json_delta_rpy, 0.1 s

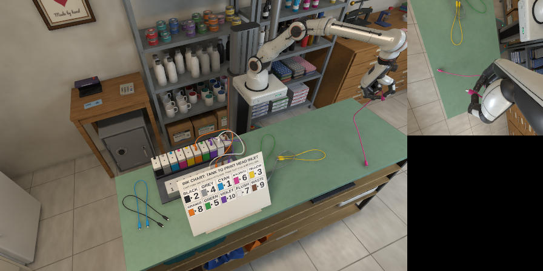R 694 330 1208, 45 53 -72, -59 -42 -69, 0, tips 24 53 154, 26 79 156, 9 64 89, -15 60 80, -31 59 72. Base. Camera 1260 -774 1960, -66 19 -73, 34 94 -7

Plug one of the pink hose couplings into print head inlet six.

{"arm": {"position": {"x": -9.4, "y": 10.0, "z": 15.1}, "rotation": {"roll": 4.3, "pitch": 2.7, "yaw": -2.7}}}
